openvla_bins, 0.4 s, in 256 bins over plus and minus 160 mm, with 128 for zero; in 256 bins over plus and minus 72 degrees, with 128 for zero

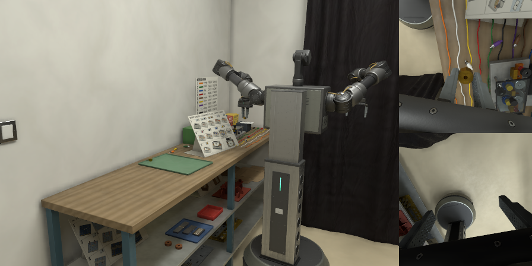R 1111 -129 2340, 0 98 20, 84 11 -53, 110. L 353 -128 2553, 1 98 20, -70 -14 70, 25. Base. Camera 612, 0 -98 -20

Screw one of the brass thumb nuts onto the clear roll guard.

128 128 128 128 128 128 255 112 145 196 128 87 119 0 128 128 128
